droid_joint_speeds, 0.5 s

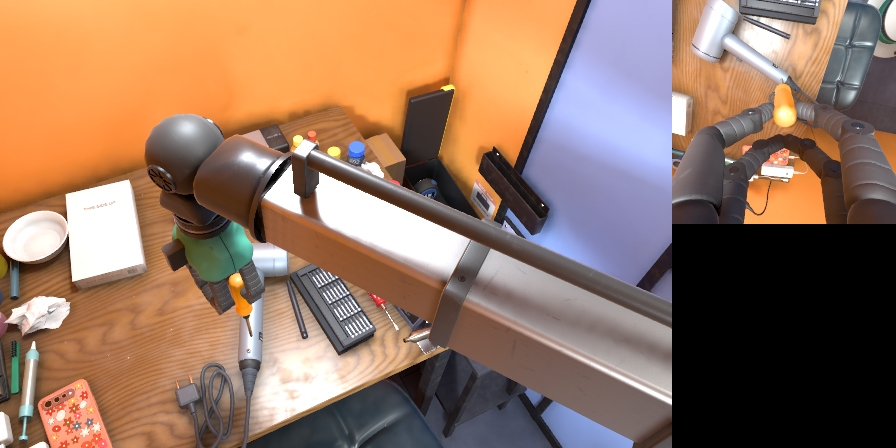R joints -34 144 144 -1 -90 -159, 686 432 601, 1 -1 -100, -97 -23 0, 15, tips 18 -14 146, 18 17 146, -18 5 145, -18 -5 145. Torso joints 918. Camera 294 474 1236, 54 -27 -80, -43 -90 1

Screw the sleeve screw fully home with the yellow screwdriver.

[-0.01, 0.010, 0.010, 0.02, -0.04, -0.32, 1.00, 0.000, 0.000, 0.000, 0.000, 0.000, 0.000, 0.000, 0.000, 0.000, 0.000, 0.000, 0.000, 0.000]
